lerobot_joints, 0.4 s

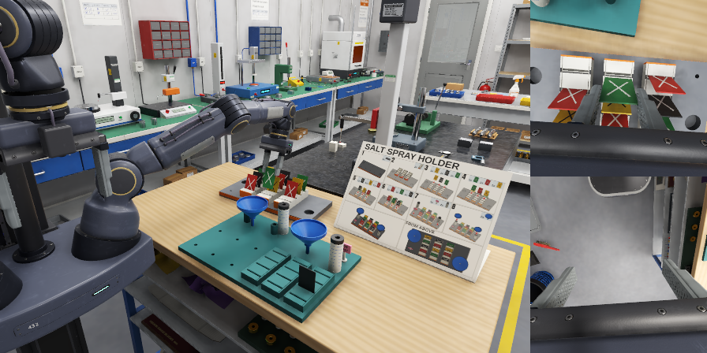R joints -44 19 -3 80 -14 94 41, 376 -29 381, 0 0 -100, 0 100 0, 110. L joints 65 50 -56 41 42 102 -4, 130 729 132, 3 -34 -94, -100 -8 0, 44. Torso joints 579. Base. Camera 869 -176 601, -60 70 -39, 76 65 0
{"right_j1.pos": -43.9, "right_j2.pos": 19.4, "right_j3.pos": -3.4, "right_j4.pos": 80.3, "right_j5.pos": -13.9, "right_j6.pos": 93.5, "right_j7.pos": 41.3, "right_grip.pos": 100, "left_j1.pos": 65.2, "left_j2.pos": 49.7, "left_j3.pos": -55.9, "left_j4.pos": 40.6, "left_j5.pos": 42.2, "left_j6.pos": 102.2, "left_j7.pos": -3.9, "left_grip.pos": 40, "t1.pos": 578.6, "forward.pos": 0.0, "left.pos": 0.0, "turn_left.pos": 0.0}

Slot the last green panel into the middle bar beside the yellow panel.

{"right_j1.pos": -43.9, "right_j2.pos": 19.4, "right_j3.pos": -3.4, "right_j4.pos": 80.3, "right_j5.pos": -14.0, "right_j6.pos": 93.5, "right_j7.pos": 41.4, "right_grip.pos": 100, "left_j1.pos": 64.5, "left_j2.pos": 50.2, "left_j3.pos": -55.8, "left_j4.pos": 43.2, "left_j5.pos": 41.9, "left_j6.pos": 99.6, "left_j7.pos": -4.6, "left_grip.pos": 31, "t1.pos": 578.6, "forward.pos": 0.0, "left.pos": 0.1, "turn_left.pos": 0.0}
